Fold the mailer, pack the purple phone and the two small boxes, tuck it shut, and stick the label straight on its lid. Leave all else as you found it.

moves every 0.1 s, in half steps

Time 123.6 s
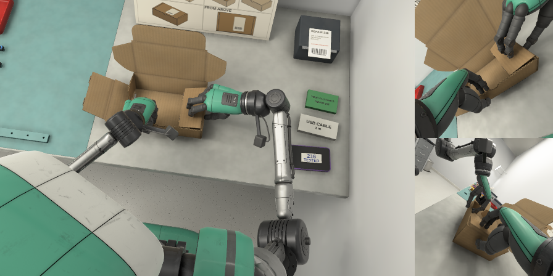C570 R499742358450586511415449512033t515523624i523570626m506572626r490540566l479539560e545711271 L466745351499600496485496401014t515468625i524438626m506439625r490460564l478460557e394720284

Ri500498499m501492497 Lr500500502
Ll500500502
hold
Ri500499500
Rm499492498 L499494503t500502500i500498500m500497501
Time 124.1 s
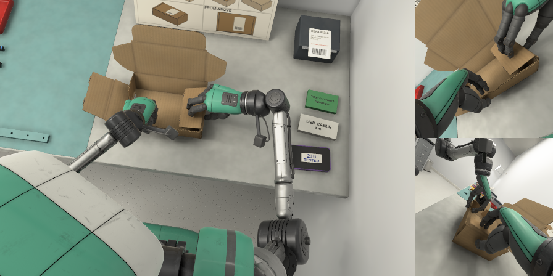C570 R499742358450586511415449512033t515523625i524570625m507571625r490540566l479539560e545711271 L466745351499600496485496401014t515468625i524438626m506439625r490460566l478460559e394720284

Rt499501499 L494458505502498495500t500506500i500493500m500492501
Ri500499500 L485422511504496489500
L468420531500496478500m500496500
L451440552494496468500
L441454563489496463500
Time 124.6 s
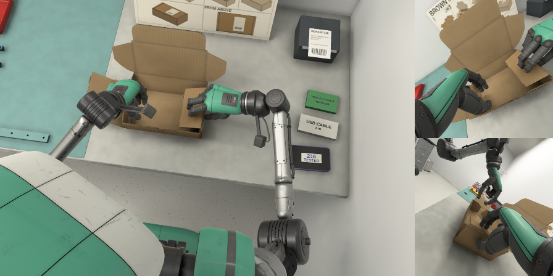C570 R499742358450586511415449512033t515523624i524569625m506571625r490540566l479539560e545711271 L459730358517598495487497401027t515474625i524432626m506432626r490460566l478460559e391719285

Rt500502500i500500501 L440456566486496462500
Rm500492498 L442456565486498462500
L444456564488498461500
Rm499491498 L443456562488496461500
Rm499491498 L443456562488496461500
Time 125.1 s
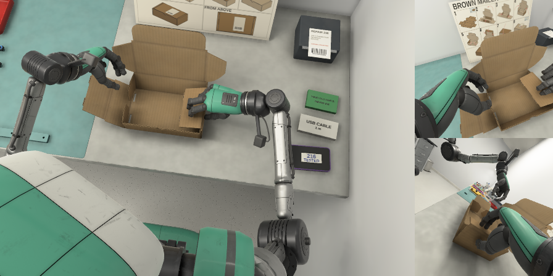C570 R499743358450586511415449512032t515523624i524570626m507571625r490540566l479539560e545711271 L448720372545588486487491401027t515474625i524431626m506432626r490460566l478460559e387717290

L446458568489496463500
Rt501502500 L454464575491498467500
L477480591493498477500
Ri500500499 L503498596497498488500
L529524561
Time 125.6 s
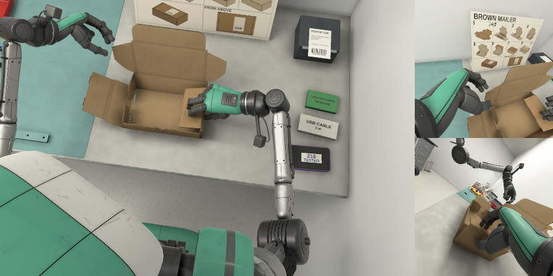C570 R499742357450586511415449512032t515523625i524570625m506571625r490540566l479539560e545711271 L440712394565573480486486402027t515474625i524431626m506432626r490460566l478460559e390710303

L542542518
L547554491e510514480
L545550488e494510483
L529534491e489504490
hold
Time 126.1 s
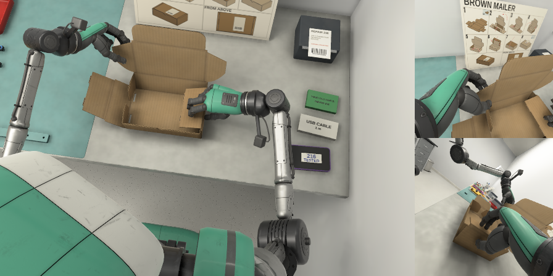C570 R499743357450586511415449512032t515523625i524570625m506570625r490540566l479539560e545711271 L450723393565574481486486402027t515474625i524431626m506432626r490460566l478460559e391711301

hold
hold
Rt501502499 Lt500495500i500503500m500503500
Lt500493500i500506500m500506500
Ri500500501 Lt500493500
Lt500494500i500506500m500506500
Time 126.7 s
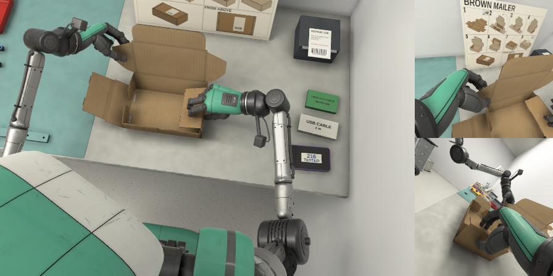C570 R499743357450586511415449512032t515523624i524571626m506570625r490540566l479539560e545711271 L450723393565574481486487402015t515467625i524437626m506437626r490460566l478460559e391711301

Lt500494500i500506500m500506500
Lt500494500i500506500m500506500
Lt500494500i500506500m500506500
Rt500502500m500491497 Lt500494500i500506500m500506500
Lt500497499i500502499m500501499
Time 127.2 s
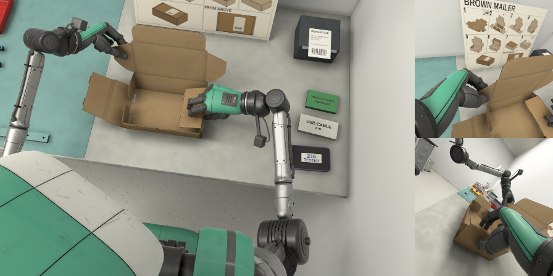C570 R499743358450586511415449512032t515523624i524571626m506570625r490540566l479539560e545711271 L449722393565574481486487402000t515461626i524444627m507446626r490460566l478460559e391711301

Ri500499499 Lt502484493i498508496m499506496r500500499l501500499
Rm500492498 Lt504470485i497514493m499512492r500500497l501500498
Rt500503500 Lt505463479i496519491m498517490l501500497
Lt505465480r500500497
R502508499 Lm497516491r500500497l500500498
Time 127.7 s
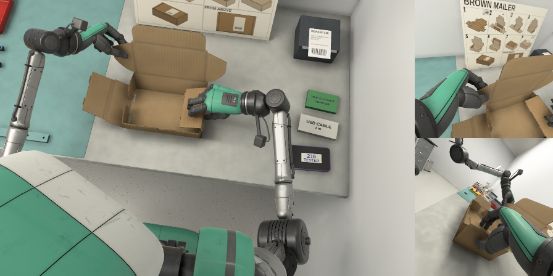C570 R499743358450586511415449512032t515523624i524570625m507570625r490540566l479539560e545711271 L450723393565574481486486402000t516458624i524445625m508446625r490460563l479460556e391711301

L499498494504500498500r500500497l500500498
L498498481513500498500r500500497l500499498
L496498469519500498500
L495500462521500497500t505466481r500499497l500499498
L497500461521502497500
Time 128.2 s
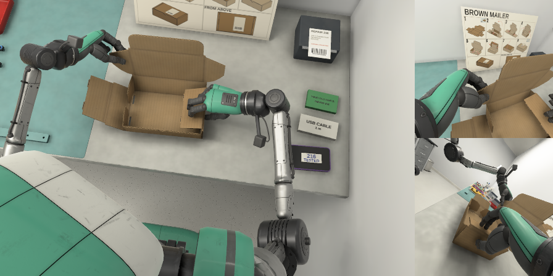C570 R499743357451586510415450512032t515523624i524570625m507570625r490540566l479539560e545711271 L448722387566574491487499401000t515457624i523445625m506446625r490459558l478459553e388715293

Rt501503500m499493498 L498502463521502497500
L498502463522502496500r499499499l500499498
L500502462522500496500
Rm499494499 L501502469517500499500
Rt501504500 Li496519491r500498499
